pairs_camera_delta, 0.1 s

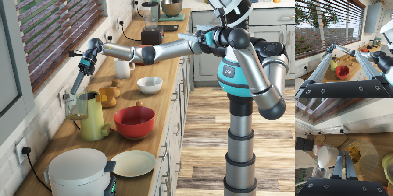R -314 -29 1858, -38 89 -27, 2 30 95, 7. L 155 -238 1553, -59 -23 77, 78 -40 48, 80. Camera 1011, -7 -91 -41

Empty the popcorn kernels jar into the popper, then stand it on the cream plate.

R: position x=+1 y=-25 z=+10 rotation rx=-5.4 ry=+5.3 rz=+2.6 grip=-7 | L: position x=+0 y=+0 z=+0
